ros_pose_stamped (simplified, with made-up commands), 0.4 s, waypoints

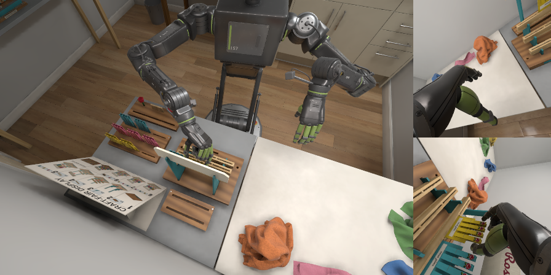R 641 -96 238, 63 -12 -77, 18 98 0, 40, tips 15 9 124, 15 85 125, 6 43 74, -10 40 65, -22 40 58. L 435 250 235, 0 0 -100, -100 0 0, 96, tips 15 12 123, 21 -106 124, 4 -106 125, -13 -107 122, -28 -104 102. Base. Camera 870 13 876, -45 -13 -88, -21 98 -3
right_pose: {position: {x: 0.6408, y: -0.0963, z: 0.2382}, orientation: {x: 0.084, y: 0.937, z: -0.032, w: 0.338}}
right_gripper: {position: 0.0401}
right_thumb: {thumb_x: 0.0149, thumb_y: 0.0089, thumb_z: 0.1242}
right_index: {index_x: 0.0148, index_y: 0.0847, index_z: 0.1252}
right_middle: {middle_x: 0.0064, middle_y: 0.0433, middle_z: 0.0739}
right_ring: {ring_x: -0.0099, ring_y: 0.0403, ring_z: 0.0648}
right_little: {little_x: -0.0217, little_y: 0.0397, little_z: 0.0575}
left_pose: {position: {x: 0.4349, y: 0.2503, z: 0.2351}, orientation: {x: 0.707, y: -0.707, z: 0.000, w: 0.001}}
left_gripper: {position: 0.0960}
left_thumb: {thumb_x: 0.0150, thumb_y: 0.0120, thumb_z: 0.1231}
left_index: {index_x: 0.0211, index_y: -0.1056, index_z: 0.1242}
left_middle: {middle_x: 0.0040, middle_y: -0.1062, middle_z: 0.1253}
left_ring: {ring_x: -0.0126, ring_y: -0.1069, ring_z: 0.1215}
left_little: {little_x: -0.0282, little_y: -0.1044, little_z: 0.1022}
base: {forward: 0.0000, left: 0.0000, turn_left: 0.000}

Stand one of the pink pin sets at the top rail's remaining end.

right_pose: {position: {x: 0.6408, y: -0.0964, z: 0.2550}, orientation: {x: 0.084, y: 0.937, z: -0.032, w: 0.339}}
right_gripper: {position: 0.0405}
right_thumb: {thumb_x: 0.0149, thumb_y: 0.0091, thumb_z: 0.1242}
right_index: {index_x: 0.0148, index_y: 0.0845, index_z: 0.1252}
right_middle: {middle_x: 0.0064, middle_y: 0.0434, middle_z: 0.0744}
right_ring: {ring_x: -0.0101, ring_y: 0.0398, ring_z: 0.0661}
right_little: {little_x: -0.0216, little_y: 0.0393, little_z: 0.0593}
left_pose: {position: {x: 0.4349, y: 0.2503, z: 0.2352}, orientation: {x: 0.707, y: -0.707, z: 0.000, w: 0.002}}
base: {forward: 0.0002, left: 0.0002, turn_left: 0.000}
